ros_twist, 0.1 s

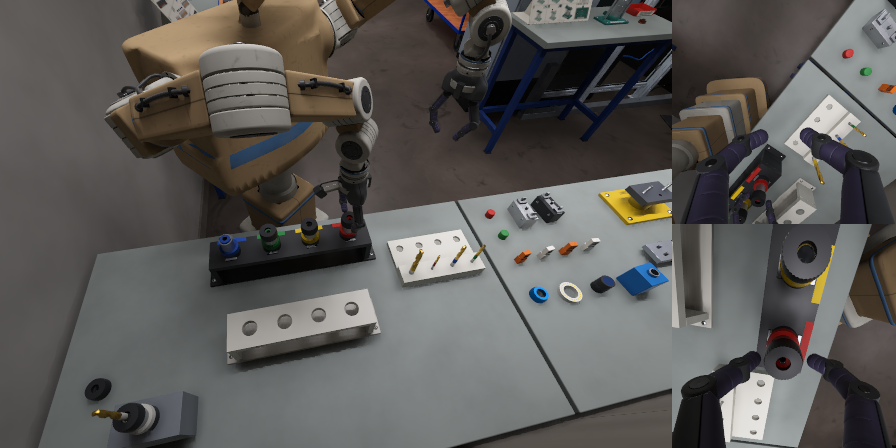R 326 -62 155, 0 0 -100, -83 56 0, 49, tips 0 -33 146, 0 33 147. L 418 210 291, 0 0 -100, 100 -3 0, 33, tips 0 25 146, 0 -25 147. Base. Camera 554 -449 738, -34 49 -81, 81 59 2

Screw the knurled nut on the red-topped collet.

right_twist: {linear: {x: 0.004, y: -0.006, z: 0.002}, angular: {x: -0.04, y: 0.02, z: 1.94}}
right_gripper: {position: 0.049}
right_thumb: {thumb_x: 0.000, thumb_y: 0.000, thumb_z: 0.000}
right_index: {index_x: 0.000, index_y: 0.000, index_z: 0.000}
left_twist: {linear: {x: 0.000, y: 0.000, z: 0.000}, angular: {x: 0.00, y: 0.00, z: 0.00}}
left_gripper: {position: 0.034}
left_thumb: {thumb_x: 0.000, thumb_y: 0.000, thumb_z: 0.000}
left_index: {index_x: 0.000, index_y: 0.000, index_z: 0.000}
cmd_vel: {linear: {x: 0.000, y: 0.000}, angular: {z: 0.00}}
